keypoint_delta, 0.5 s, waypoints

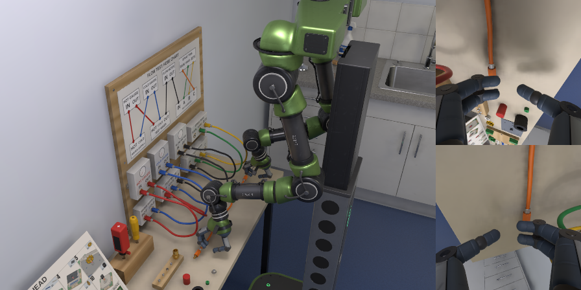R 163 1214 1624, -16 93 32, -91 -27 31, 24, tips 0 -21 129, 12 20 130, -12 20 130. L -42 1215 1169, -35 93 -11, 86 26 -44, 25, tips 0 22 130, 12 -20 130, -12 -20 130. Base. Camera 2106, 0 54 84, 100 1 0

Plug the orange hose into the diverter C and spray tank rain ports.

R451505524500499503509502503t500500500i500500500m500501500 L457503518498500501505502496t500500500i500499500m500500500 B500500500
